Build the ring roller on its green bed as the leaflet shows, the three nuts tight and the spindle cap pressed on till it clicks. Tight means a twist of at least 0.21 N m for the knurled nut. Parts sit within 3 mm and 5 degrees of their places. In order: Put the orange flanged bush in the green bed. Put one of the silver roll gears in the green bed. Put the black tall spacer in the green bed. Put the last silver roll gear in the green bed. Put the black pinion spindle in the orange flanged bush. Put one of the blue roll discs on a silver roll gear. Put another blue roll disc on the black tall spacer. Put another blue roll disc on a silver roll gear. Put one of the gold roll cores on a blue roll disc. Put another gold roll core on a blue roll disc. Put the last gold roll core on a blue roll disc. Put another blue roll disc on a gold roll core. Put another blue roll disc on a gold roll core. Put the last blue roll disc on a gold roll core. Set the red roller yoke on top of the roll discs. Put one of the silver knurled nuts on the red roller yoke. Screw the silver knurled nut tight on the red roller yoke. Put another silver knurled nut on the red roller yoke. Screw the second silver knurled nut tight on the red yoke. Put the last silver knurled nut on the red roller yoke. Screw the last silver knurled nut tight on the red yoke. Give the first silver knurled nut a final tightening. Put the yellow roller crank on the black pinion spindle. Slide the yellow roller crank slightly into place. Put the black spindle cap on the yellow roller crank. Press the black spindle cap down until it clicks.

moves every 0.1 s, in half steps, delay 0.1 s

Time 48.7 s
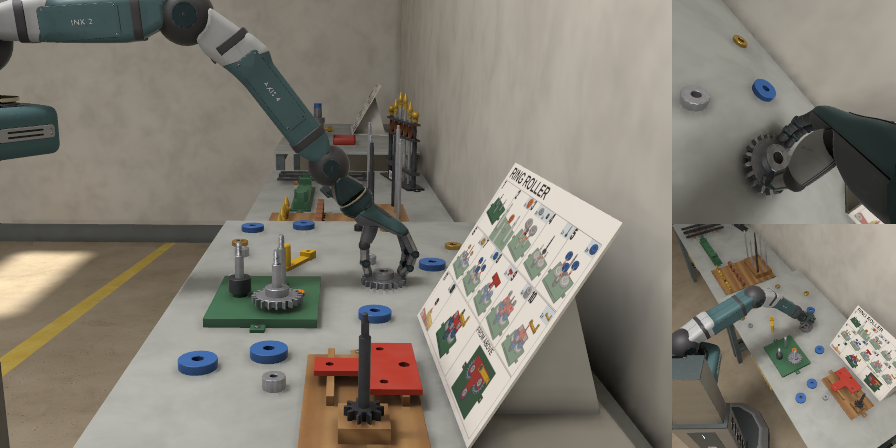C514 R524598582500600500599500515048t515515625i524578625m506578625e436482565

Rt500504500i500495500m500495500
Rt500504500i500495500m500495500
Rt500499500i500495500m500495500
Rt500499500i500495500m500495500
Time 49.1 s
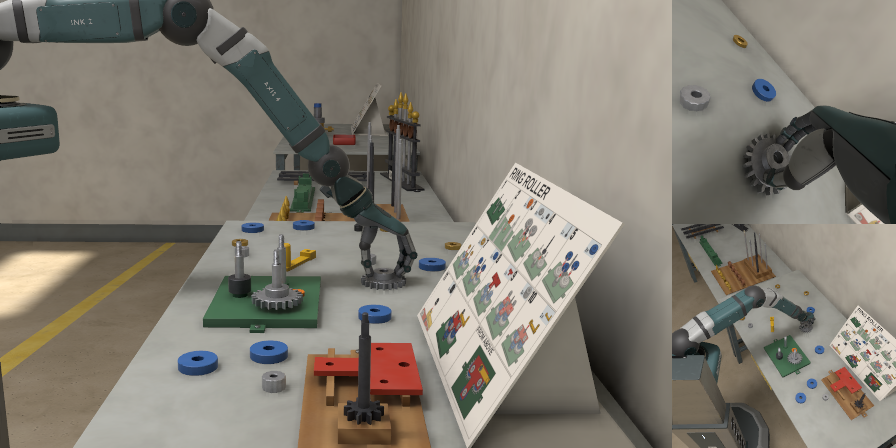C514 R524598582500600500599500515040t515518625i524572625m506573625e436482565

Ri500495500m500495500
Ri500495500m500495500
Ri500499500m500495500
Rt500507499i500498499m500498499
Rt501517497i499493498m500495497
Rt501521496i499491498m500493497
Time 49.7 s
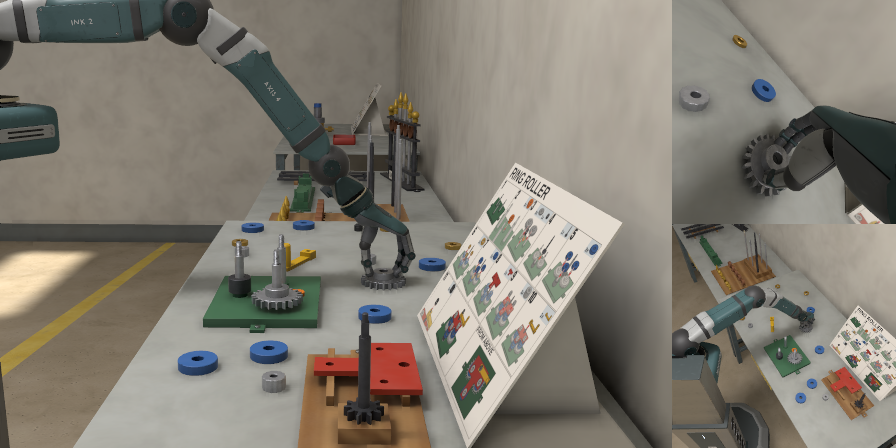C514 R525598582500600500599500515035t515517624i524568625m506567625e436482565

R498496501i499491498m500492497
R496474500t501519496i499490497m500491497
R489450497
R471426489t502521495i498488497m500490496
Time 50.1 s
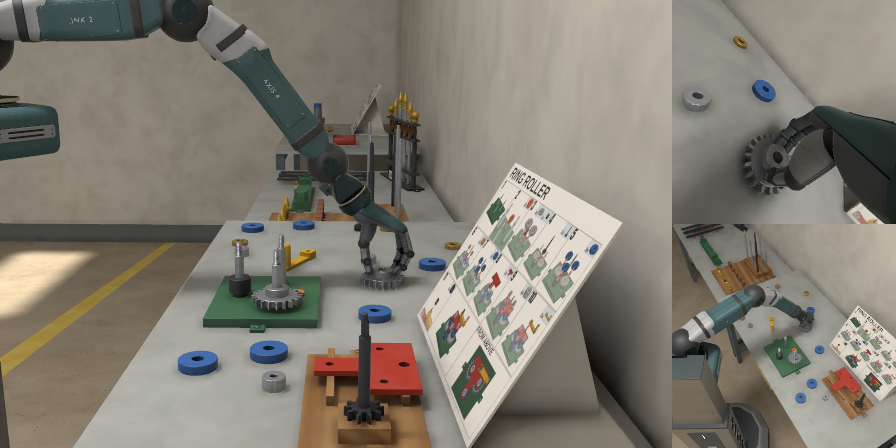C514 R524596582500600500599500515033t515519624i524567625m506567625e436481565

R447416480500502500500t502524494i498487497m500489496
R429418474t503527493i498486496m499488495
R417426470500504500500
R410432469
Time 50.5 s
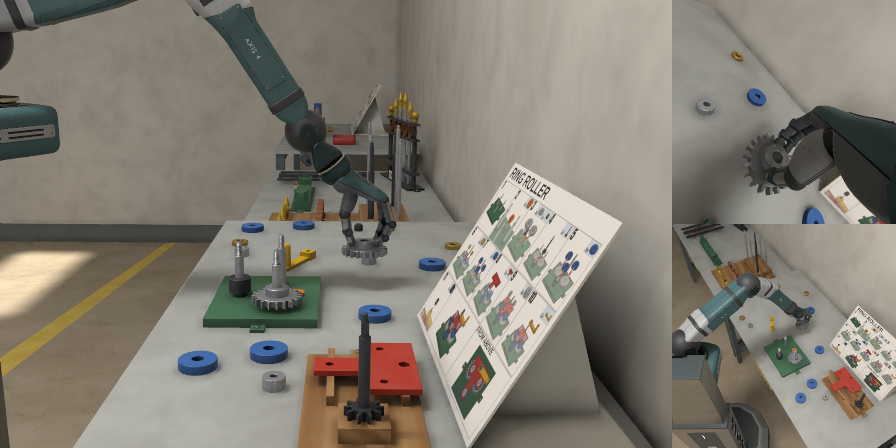C514 R513581578501600500599499514032t515520624i525567626m506566625e431461563

R409432468499504503500m500488496
R409434468499504503500
R408440466499504503500
R412462468501504502500
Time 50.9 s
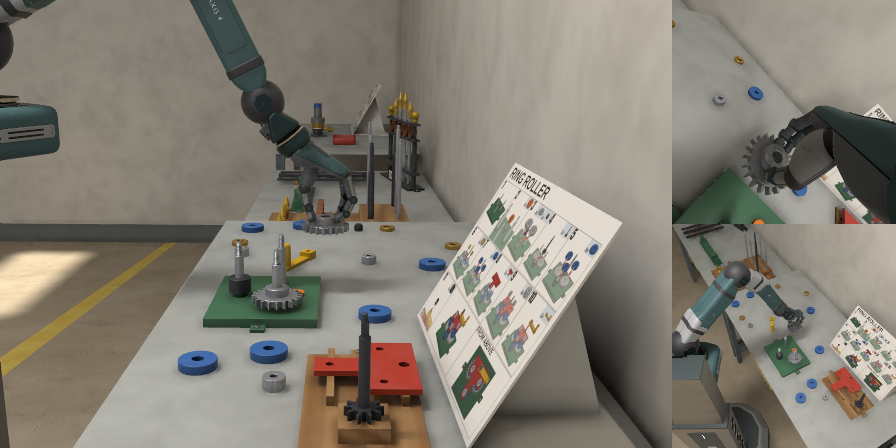C514 R492566571501600500599499511032t515520624i525567626m506566625e418438559

R418488471501504502500
R433510477501504502500
R452516482
R473510490
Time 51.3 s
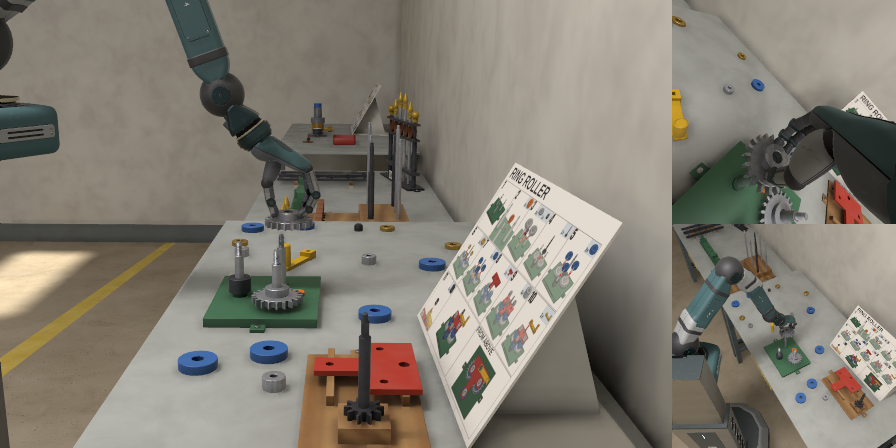C514 R479566566500600500600500508032t515519624i525567626m506566625e414434557

R491502496500500500500
hold
hold
R501506497499500503500
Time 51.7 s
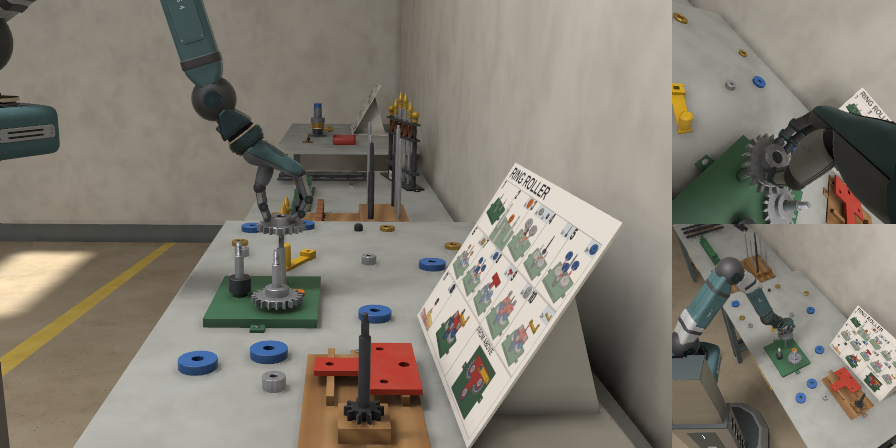C514 R477568565500600500600500508032t515519624i525567626m506566625e414434557

R500518496
R501528497
R500532500
R500538500
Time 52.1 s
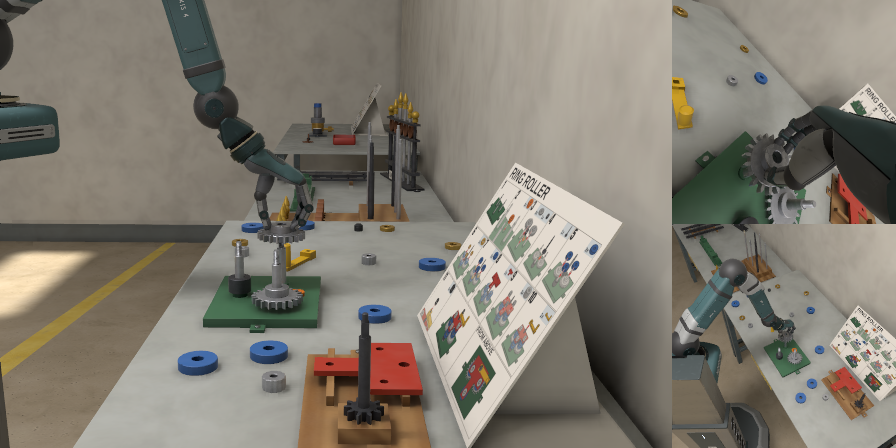C514 R477573565499600500600501508032t515520624i525567626m506566625e418438557

R498544501
R499548498
R500550500
R500550500
